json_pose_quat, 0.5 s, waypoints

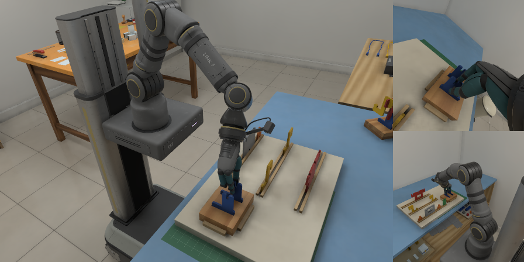R 500 -206 86, 17 -2 -99, 0 -100 2, 2, tips 13 28 106, 14 47 107, 6 37 55. Base. Camera 707 -646 586, -47 68 -56, 84 54 -5
{"arm": {"position": [0.500, -0.206, 0.086], "rotation": [0.012, 0.996, 0.001, 0.084], "gripper": 0.002, "thumb": [0.013, 0.028, 0.106], "index": [0.014, 0.047, 0.107], "middle": [0.006, 0.037, 0.055]}, "base": [0.000, 0.000, 0.000]}

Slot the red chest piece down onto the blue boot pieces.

{"arm": {"position": [0.517, -0.186, 0.130], "rotation": [0.011, 0.993, 0.087, 0.075], "gripper": 0.016, "thumb": [0.012, 0.019, 0.104], "index": [0.013, 0.060, 0.106], "middle": [0.006, 0.037, 0.060]}}
